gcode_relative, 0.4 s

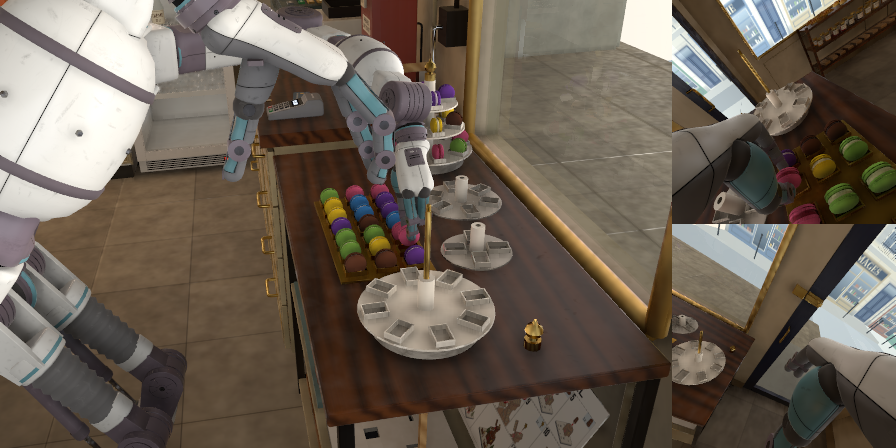R 504 -547 1302, -1 0 -100, 100 1 -1, 119, tips 21 -14 152, 30 130 154, 6 130 155. L 681 -4 924, 0 0 -100, -17 99 0, 8, tips 22 -38 153, 24 -78 155, 9 -54 85. Base. Camera 532 -1166 1563, 0 88 -47, 100 -2 -4

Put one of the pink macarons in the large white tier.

T2 G91 G1 X14.9 Y-48.0 Z86.9 A-0.2 B2.2 C18.4 S0.0
T2 M100 (middle) 0.1 -1.1 -2.9
